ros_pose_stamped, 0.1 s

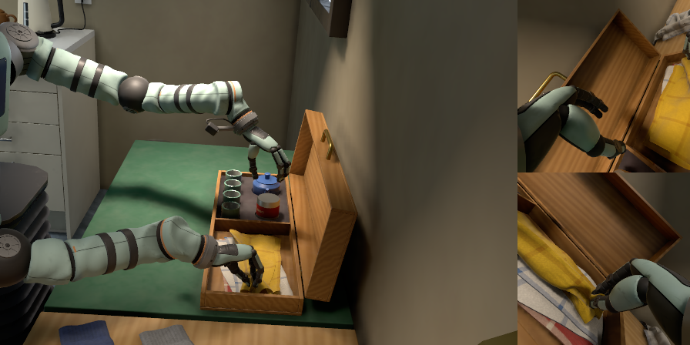R 672 -169 825, 45 12 -88, 87 16 47, 0, tips 13 31 106, 19 42 105, 3 40 106. L 696 59 954, 16 -8 -98, -88 44 -18, 50, tips 13 -8 104, 18 -71 105, 3 -71 105. Base. Camera 630 -1145 1483, 3 92 -40, 100 0 8
right_pose: {position: {x: 0.6718, y: -0.1689, z: 0.8250}, orientation: {x: 0.619, y: 0.748, z: 0.197, w: 0.139}}
right_gripper: {position: 0.0000}
right_thumb: {thumb_x: 0.0133, thumb_y: 0.0311, thumb_z: 0.1058}
right_index: {index_x: 0.0189, index_y: 0.0415, index_z: 0.1053}
right_middle: {middle_x: 0.0026, middle_y: 0.0402, middle_z: 0.1057}
left_pose: {position: {x: 0.6958, y: 0.0586, z: 0.9545}, orientation: {x: -0.521, y: 0.849, z: -0.075, w: 0.046}}
left_gripper: {position: 0.0496}
left_thumb: {thumb_x: 0.0126, thumb_y: -0.0083, thumb_z: 0.1045}
left_index: {index_x: 0.0180, index_y: -0.0705, index_z: 0.1049}
left_middle: {middle_x: 0.0033, middle_y: -0.0706, middle_z: 0.1053}
base: {forward: 0.0000, left: 0.0000, turn_left: 0.000}

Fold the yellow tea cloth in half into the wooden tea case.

right_pose: {position: {x: 0.6691, y: -0.1692, z: 0.8250}, orientation: {x: 0.625, y: 0.745, z: 0.189, w: 0.136}}
right_thumb: {thumb_x: 0.0142, thumb_y: 0.0501, thumb_z: 0.0991}
right_index: {index_x: 0.0164, index_y: 0.0302, index_z: 0.1002}
right_middle: {middle_x: 0.0037, middle_y: 0.0343, middle_z: 0.1025}
left_pose: {position: {x: 0.6958, y: 0.0588, z: 0.9545}, orientation: {x: -0.521, y: 0.849, z: -0.075, w: 0.046}}
left_gripper: {position: 0.0500}
left_thumb: {thumb_x: 0.0127, thumb_y: -0.0080, thumb_z: 0.1045}
left_index: {index_x: 0.0180, index_y: -0.0707, index_z: 0.1050}
left_middle: {middle_x: 0.0033, middle_y: -0.0708, middle_z: 0.1053}
